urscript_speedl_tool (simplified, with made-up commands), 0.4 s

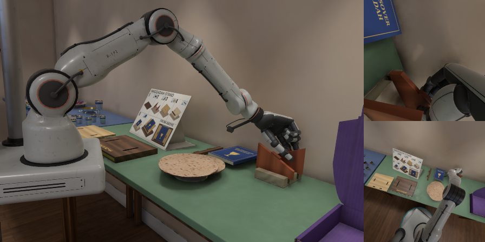R 430 328 994, 47 71 -53, 75 0 67, 6, tips 22 54 175, 33 82 177, 9 82 177, -14 57 90, -30 56 81. Base. Camera 419, 1 20 98, 100 -4 0

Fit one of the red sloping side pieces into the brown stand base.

speedl(in_tool([-0.080, -0.002, -0.092, -0.02, -0.01, -0.02]), a=5)
rq_move(255)
set_thumb([0.000, 0.008, -0.006])
set_index([-0.002, -0.005, -0.001])
set_middle([0.001, -0.006, -0.003])
set_ring([0.001, 0.002, -0.015])
set_little([-0.001, 0.005, -0.012])
set_base([0.000, 0.000, 0.000])
